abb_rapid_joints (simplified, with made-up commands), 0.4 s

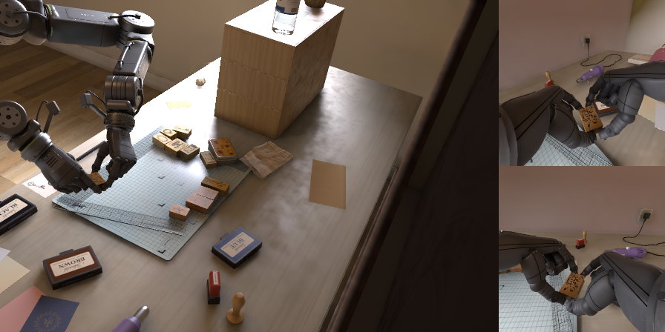R joints 76 1 -88 94 -146 63 -68, 479 228 125, -3 60 -80, 100 5 0, 29, tips 13 10 105, 12 67 105, 5 38 53, -8 35 47, -18 35 43. L joints 35 81 -43 122 73 -39 55, 478 249 123, 3 -55 -83, -100 -4 -1, 23, tips 12 -14 104, 14 -63 106, 5 -37 54, -8 -34 49, -18 -34 44. Torso joints 615. Camera 1236 -74 789, -57 57 -59, 62 77 15
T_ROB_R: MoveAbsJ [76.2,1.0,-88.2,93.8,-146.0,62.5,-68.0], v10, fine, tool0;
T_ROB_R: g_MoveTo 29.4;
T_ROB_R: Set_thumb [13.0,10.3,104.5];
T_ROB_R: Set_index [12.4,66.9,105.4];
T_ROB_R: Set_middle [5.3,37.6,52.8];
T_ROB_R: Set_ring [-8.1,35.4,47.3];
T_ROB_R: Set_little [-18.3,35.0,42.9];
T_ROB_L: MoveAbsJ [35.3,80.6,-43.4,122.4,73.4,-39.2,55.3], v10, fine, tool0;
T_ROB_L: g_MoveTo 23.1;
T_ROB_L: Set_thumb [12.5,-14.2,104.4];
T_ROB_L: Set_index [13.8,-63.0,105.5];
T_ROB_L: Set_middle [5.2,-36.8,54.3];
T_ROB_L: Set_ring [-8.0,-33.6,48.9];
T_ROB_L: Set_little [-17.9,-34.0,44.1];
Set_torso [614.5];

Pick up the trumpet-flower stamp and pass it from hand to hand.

T_ROB_R: MoveAbsJ [76.3,1.2,-88.1,93.9,-145.8,62.6,-68.2], v10, fine, tool0;
T_ROB_R: g_MoveTo 35.5;
T_ROB_R: Set_thumb [13.0,5.3,104.5];
T_ROB_R: Set_index [12.4,73.5,105.4];
T_ROB_R: Set_middle [5.3,36.5,61.7];
T_ROB_R: Set_ring [-8.1,34.4,52.3];
T_ROB_R: Set_little [-17.4,32.5,49.2];
T_ROB_L: MoveAbsJ [35.4,80.6,-43.4,122.4,73.5,-39.2,55.3], v10, fine, tool0;
T_ROB_L: g_MoveTo 8.2;
T_ROB_L: Set_thumb [13.6,-34.0,100.3];
T_ROB_L: Set_index [14.8,-43.3,101.0];
T_ROB_L: Set_middle [5.2,-37.8,52.6];
T_ROB_L: Set_ring [-8.0,-34.6,48.1];
T_ROB_L: Set_little [-17.7,-34.0,43.9];
